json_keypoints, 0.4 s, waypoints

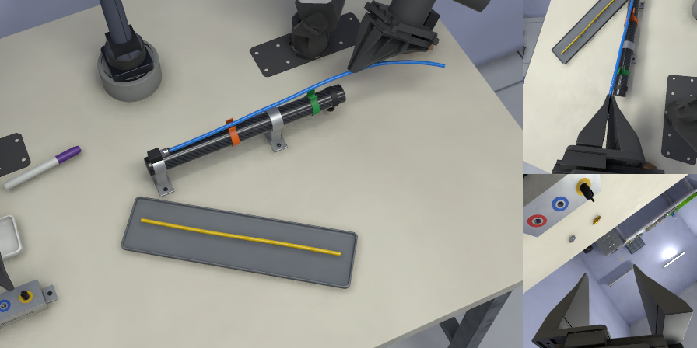R 352 -305 123, 89 25 -39, -7 90 42, 75. L 212 297 120, 27 -57 -77, -95 -1 -32, 4. Camera 872 -133 1101, -48 20 -86, 41 91 -2
{"right": {"points": [245.8, -335.6, 170.1, 355.3, -348.4, 103.0, 348.9, -262.6, 143.3]}, "left": {"points": [180.1, 365.9, 212.9, 200.7, 296.8, 116.2, 223.9, 297.2, 124.0]}}

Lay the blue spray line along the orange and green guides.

{"right": {"points": [245.8, -335.6, 170.1, 355.3, -348.5, 103.0, 348.9, -262.7, 143.3]}, "left": {"points": [177.4, 366.4, 209.9, 199.6, 296.9, 114.0, 220.5, 297.3, 121.1]}}
